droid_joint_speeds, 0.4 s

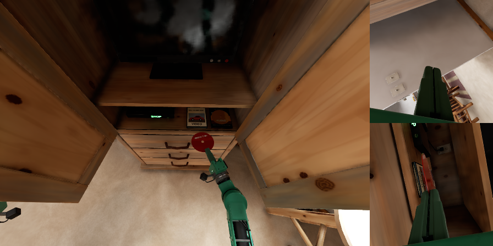R joints -12 -32 34 87 84 -25 17, 531 -39 908, 84 53 -9, 8 5 100, 0. L joints 88 -29 51 82 93 -95 13, 229 685 960, 90 25 -37, -44 48 -76, 0. Torso joints 291. Base. Head 12 56. Camera 269 15 1502, 55 12 -83, 21 -98 0

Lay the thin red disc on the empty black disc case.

[-0.07, 0.52, -0.14, -0.47, 0.01, 0.11, -0.08, 1.00, 0.04, 0.15, -0.09, -0.11, 0.56, -0.79, -0.79, 1.00, 0.000, 0.000, 0.000, 0.000, 0.00, 0.00]
